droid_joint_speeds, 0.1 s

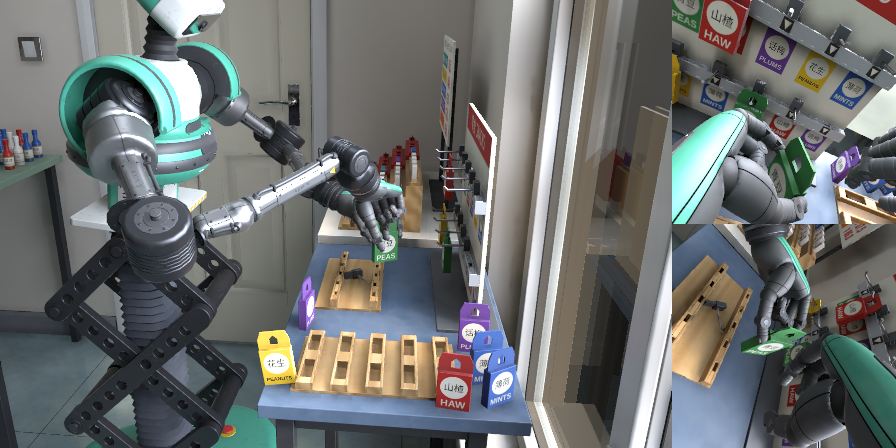R joints 48 51 -43 113 77 -63 -41, 494 -114 167, 30 2 -95, 16 99 7, 18, tips 15 23 125, 15 70 125, 7 44 74, -10 40 66, -21 39 60. L joints 47 43 -74 121 -13 -53 144, 494 -21 142, 40 -79 -46, -89 -45 0, 31, tips 15 -14 124, 15 -75 125, 6 -45 63, -10 -42 56, -22 -41 51. Torso joints 255. Base. Camera 528 -1213 583, -11 94 -33, 99 11 0

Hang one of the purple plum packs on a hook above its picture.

[-0.14, 0.16, 0.06, -0.06, 0.64, -0.37, 0.20, 0.81, 0.000, 0.000, 0.000, 0.000, 0.000, 0.000, 0.000, 0.000, 0.000, 0.000, 0.000, 0.000, 0.000, 0.000, 0.000, 0.01, -0.07, 0.22, 0.35, -0.04, -1.30, 0.13, 0.84, 0.000, 0.000, 0.000, 0.000, 0.000, 0.000, 0.000, 0.000, 0.000, 0.000, 0.000, 0.000, 0.000, 0.000, 0.000, 0.002, 0.000, 0.000, 0.00]
